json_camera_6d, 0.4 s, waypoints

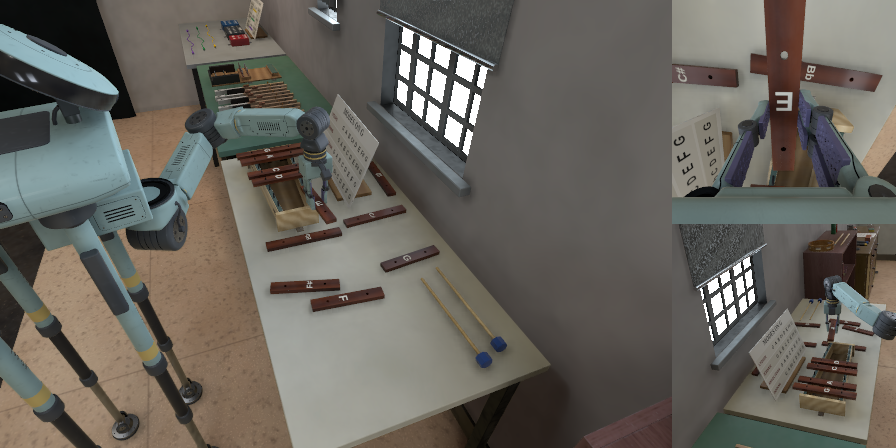R -56 -74 1187, 1 77 63, -90 29 -33, 31. Base. Camera 819, -1 -77 -63
{"arm": {"position": [-0.056, -0.074, 1.187], "rotation": [0.438, 0.565, -0.699, -0.899, 0.286, -0.332], "gripper": 0.031}, "base": [0.000, 0.000, 0.000]}

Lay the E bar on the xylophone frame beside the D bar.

{"arm": {"position": [-0.089, -0.103, 1.220], "rotation": [-0.018, 0.637, -0.771, -1.000, -0.002, 0.022], "gripper": 0.000}, "base": [0.000, 0.000, 0.000]}
